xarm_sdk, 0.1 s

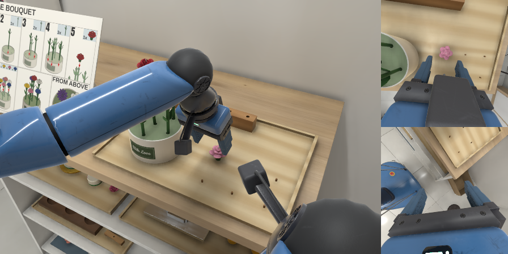R 332 -196 985, 44 19 -88, 84 -42 34, 94. L 557 15 923, 38 -2 -92, -6 -100 0, 59. Base. Camera 90 -211 1375, 67 40 -62, 51 -86 -1
right.set_servo_cartesian([331.6, -196.0, 984.7, 158.9, -20.2, 71.2])
right.set_gripper_position(850)
left.set_servo_cartesian([557.3, 15.2, 923.5, -179.8, -22.6, -3.4])
left.set_gripper_position(535)
base.move(0.0, 0.0, 0.0)

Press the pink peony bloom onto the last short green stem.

right.set_servo_cartesian([331.5, -196.2, 984.6, 158.9, -20.2, 71.2])
left.set_servo_cartesian([564.0, 15.2, 908.8, -179.9, -22.7, -6.6])
